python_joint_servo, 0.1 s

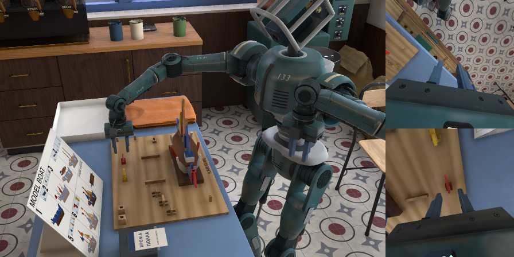R joints 88 36 -108 53 -79 74 -54, 595 -339 940, 0 1 -100, 93 -36 0, 38. L joints 114 82 -85 137 -66 107 -106, 271 299 1154, -1 0 -100, -26 96 0, 32. Torso joints 465. Base. Camera 1048 955 1809, -45 -74 -50, -85 53 -1
right.servo_j([1.541, 0.636, -1.884, 0.924, -1.378, 1.292, -0.936])
right.gripper.move(0.038)
left.servo_j([1.994, 1.427, -1.488, 2.384, -1.145, 1.866, -1.849])
left.gripper.move(0.032)
torso.move(0.465)
base.move(0.000, 0.000, 0.000)

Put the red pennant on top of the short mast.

right.servo_j([1.538, 0.636, -1.889, 0.927, -1.378, 1.282, -0.934])
left.servo_j([1.994, 1.427, -1.488, 2.384, -1.144, 1.867, -1.849])
